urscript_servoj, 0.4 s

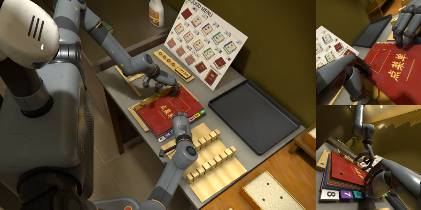R joints 29 4 -67 55 -37 26 59, 425 259 43, 7 63 -77, 8 77 64, 14, tips 15 30 124, 25 61 125, 6 61 124, -14 61 121. L joints -11 94 -45 111 -7 -17 95, 408 425 51, -1 1 -100, -100 2 1, 54, tips 1 -2 122, 26 -72 125, 6 -72 125, -13 -41 67. Torso joints 799. Base. Camera 260 -396 1042, 8 61 -79, 99 -14 -1
servoj([0.5023, 0.0687, -1.1711, 0.9685, -0.6418, 0.4515, 1.0291]) # right
rq_move(217) # right
set_thumb([0.015, 0.030, 0.124]) # right
set_index([0.025, 0.061, 0.125]) # right
set_middle([0.006, 0.061, 0.124]) # right
set_ring([-0.014, 0.061, 0.121]) # right
servoj([-0.1934, 1.6349, -0.7856, 1.9396, -0.1142, -0.2916, 1.6593]) # left
rq_move(112) # left
set_thumb([0.001, -0.002, 0.122]) # left
set_index([0.026, -0.072, 0.125]) # left
set_middle([0.006, -0.072, 0.125]) # left
set_ring([-0.013, -0.041, 0.067]) # left
set_torso([0.799])
set_base([0.000, 0.000, 0.0000])

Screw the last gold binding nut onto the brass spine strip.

servoj([0.5007, 0.0522, -1.1701, 0.9514, -0.6401, 0.4529, 1.0185]) # right
rq_move(228) # right
set_thumb([0.018, 0.035, 0.123]) # right
set_index([0.025, 0.062, 0.125]) # right
set_middle([0.006, 0.060, 0.124]) # right
set_ring([-0.013, 0.061, 0.121]) # right
servoj([-0.3402, 1.5962, -0.6976, 2.1143, -0.0405, -0.7883, 2.0184]) # left
rq_move(200) # left
set_thumb([0.020, -0.036, 0.120]) # left
set_middle([0.006, -0.072, 0.124]) # left
set_base([0.000, 0.000, -0.0062])
